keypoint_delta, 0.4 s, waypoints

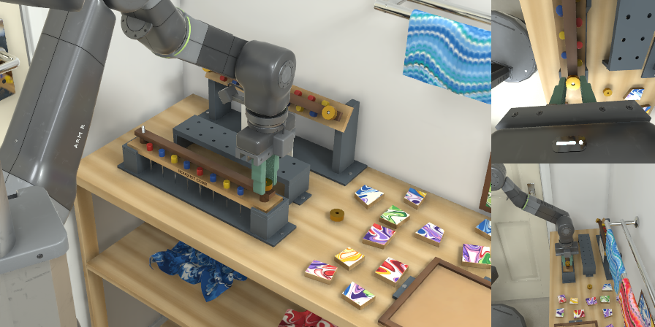R 39 842 1153, 0 100 0, 59 0 80, 24. Camera 944, 0 57 82, 100 -1 0

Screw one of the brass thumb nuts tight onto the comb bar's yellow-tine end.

R500501500507500536494500464
